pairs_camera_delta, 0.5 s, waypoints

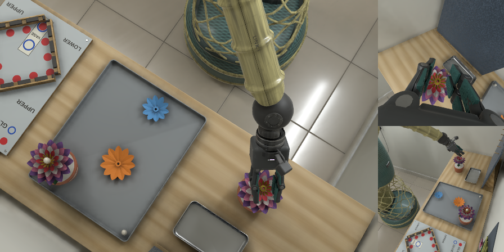R 183 155 1154, 3 82 57, -100 4 -1, 37. Camera 1382, 0 -21 -98

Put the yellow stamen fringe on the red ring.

position x=+1 y=+5 z=+16 rotation rx=+0.0 ry=+0.0 rz=+0.5 grip=-1
